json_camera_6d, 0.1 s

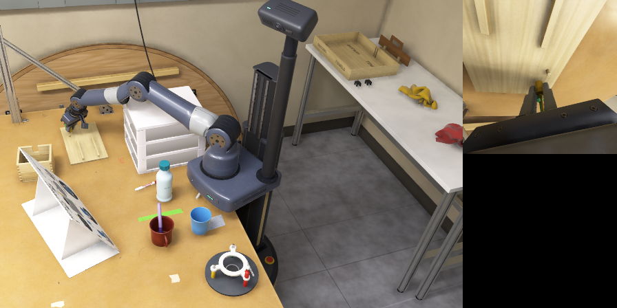R -738 -120 2219, -45 51 73, -55 48 -68, 15. Base. Camera 1407, 9 -77 -63
{"arm": {"position": [-0.738, -0.120, 2.219], "rotation": [0.700, 0.711, -0.065, -0.553, 0.482, -0.679], "gripper": 0.015}, "base": [0.000, 0.000, 0.000]}

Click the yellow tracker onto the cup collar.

{"arm": {"position": [-0.734, -0.138, 2.201], "rotation": [0.700, 0.711, -0.065, -0.553, 0.482, -0.679], "gripper": 0.000}, "base": [0.000, 0.000, 0.000]}
